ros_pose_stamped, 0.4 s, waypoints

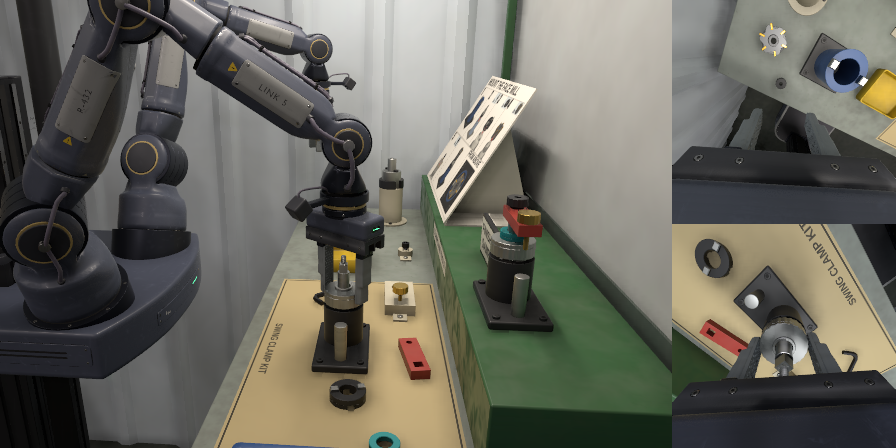R 491 -165 93, 0 0 -100, -81 58 0, 56. L 383 417 207, 0 0 -100, 38 -92 0, 53. Base. Camera 540 -916 442, -8 95 -31, 100 8 0
right_pose: {position: {x: 0.4907, y: -0.1654, z: 0.0935}, orientation: {x: -0.457, y: 0.889, z: 0.000, w: 0.001}}
right_gripper: {position: 0.0562}
left_pose: {position: {x: 0.3826, y: 0.4172, z: 0.2068}, orientation: {x: 0.981, y: 0.194, z: 0.000, w: 0.001}}
left_gripper: {position: 0.0529}
base: {forward: 0.0000, left: 0.0000, turn_left: 0.000}

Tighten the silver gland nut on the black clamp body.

right_pose: {position: {x: 0.4902, y: -0.1661, z: 0.0940}, orientation: {x: -0.388, y: 0.922, z: 0.000, w: 0.001}}
right_gripper: {position: 0.0476}
left_pose: {position: {x: 0.3821, y: 0.4170, z: 0.2067}, orientation: {x: 0.982, y: 0.191, z: -0.003, w: -0.001}}
